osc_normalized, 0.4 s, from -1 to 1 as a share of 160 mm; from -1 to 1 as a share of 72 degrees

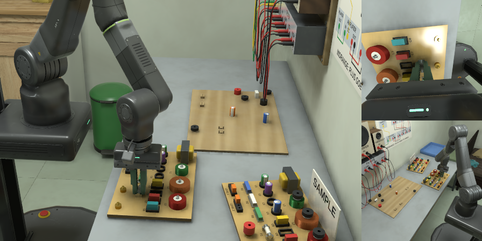R 399 -340 27, 0 0 -100, -100 1 0, 9. Base. Camera 565 -1333 735, -6 89 -46, 100 7 1

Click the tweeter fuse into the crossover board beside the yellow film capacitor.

[0.005, 0.001, 0.001, 0.000, 0.000, 0.000, 0.57, 0.000, 0.000, 0.000]
